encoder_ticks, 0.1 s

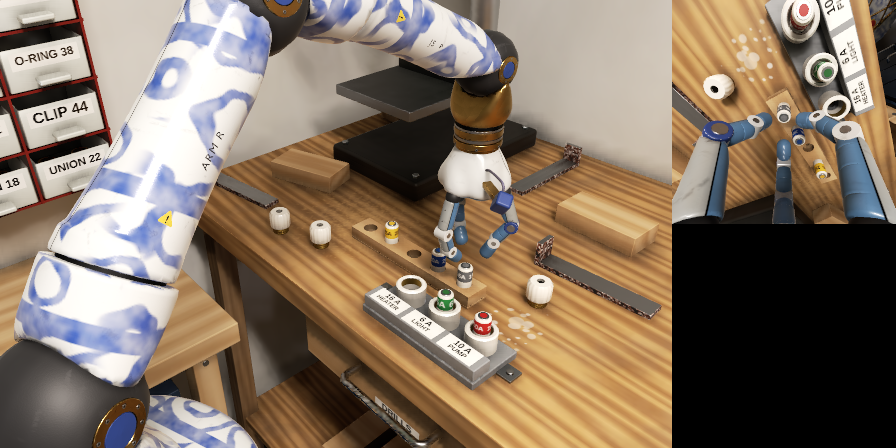R joints -2 42 -23 80 17 62 -123, 588 -119 969, -1 0 -100, -16 99 0, 33, tips 0 -24 147, 21 12 147, -21 12 147. Torso joints 551. Base. Camera -102 -328 1445, 73 44 -53, 50 -87 -4
2027,2521,1786,2955,2239,2759,649,33,0,-24,147,21,12,147,-21,12,147,551,0,0,2048

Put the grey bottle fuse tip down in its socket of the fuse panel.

2028,2525,1791,2963,2242,2743,648,33,0,-24,147,22,12,147,-22,12,147,551,0,0,2048
